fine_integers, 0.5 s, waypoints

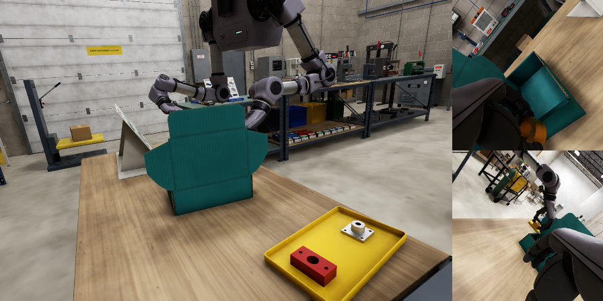R 328 -93 144, 8 30 -95, -25 93 27, 65, tips 15 7 125, 24 87 126, 5 87 126, -14 87 121, -37 88 109. L 266 314 122, 3 18 -98, -99 15 0, 36, tips 16 -22 124, 23 -72 125, 5 -74 125, -13 -67 122, -32 -68 110. Base. Camera 749 940 378, -51 -80 -30, -83 55 -7
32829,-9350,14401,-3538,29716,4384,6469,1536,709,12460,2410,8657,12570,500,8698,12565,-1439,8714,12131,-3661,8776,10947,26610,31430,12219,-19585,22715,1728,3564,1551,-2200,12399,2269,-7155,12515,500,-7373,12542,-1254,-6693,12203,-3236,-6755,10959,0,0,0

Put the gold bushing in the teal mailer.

32822,-9359,14400,-3539,29720,4402,6466,1546,718,12462,2438,8625,12599,500,8714,12567,-1403,8736,12131,-3730,8934,10889,39306,25170,10713,-18529,23570,1664,2091,1955,-5304,11390,2171,-5274,11995,500,-6092,12142,-1208,-6691,12204,-3258,-6735,10958,-6,-3,-2
